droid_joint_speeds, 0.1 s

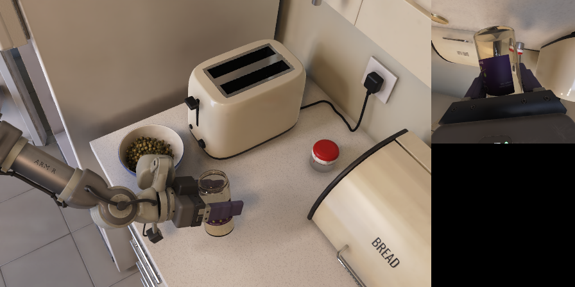R joints -55 87 -57 101 17 -34 41, 694 59 1041, 92 -18 -34, 7 94 -32, 65. Torso joints 319. Camera 425 -318 1808, 33 52 -79, 86 -51 2

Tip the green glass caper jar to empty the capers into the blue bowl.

[0.60, 0.23, 0.08, -0.87, 0.18, 0.24, 0.24, 0.42, -0.003]
